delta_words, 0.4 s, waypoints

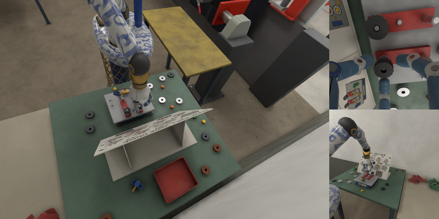R -43 626 394, -1 100 -1, 21 2 98, 40, tips 0 -28 146, 24 14 146, -24 14 147. Base. Camera 725, 10 85 52, 99 -12 0

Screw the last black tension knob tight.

R right 0 ccw 2 close 7t500504500i496498500m504497499 B500500500
